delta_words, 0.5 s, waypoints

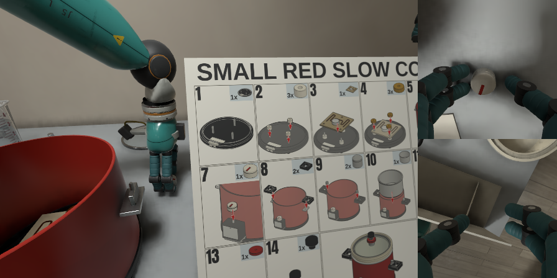R 326 -28 289, 0 100 0, 86 0 52, 40, tips 0 -29 145, 12 27 147, -12 28 146. L -89 257 284, 0 100 -1, 3 1 100, 39, tips 0 29 145, 12 -28 146, -12 -27 146. Base. Head -8 29. Camera 273, 0 48 88, 100 0 0

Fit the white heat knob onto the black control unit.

R right 0 open 1t500500500i500500500m500501500 L up 2 near 1 tipaway 0 close 17t500490497i500508498m500508498 B500500500
